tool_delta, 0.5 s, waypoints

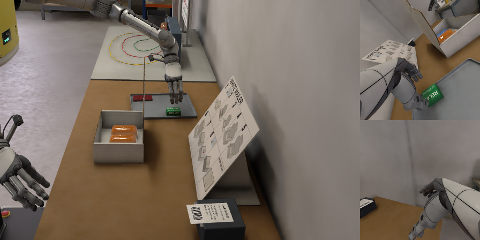R -306 623 801, 74 67 -6, 19 -30 -94, 104, tips 9 -10 133, 25 112 135, 7 113 135, -11 113 131. L 5 694 1558, 12 98 -12, -15 14 98, 58, tips 12 -13 134, 25 -88 136, 7 -88 136, -11 -89 131. Base. Camera 779, 2 46 89, 100 -5 0

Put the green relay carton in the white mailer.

R500500500i500500500m500500500r500500500 L504505554500500499495t500495500i500503499m500502500r500503500 B500500500
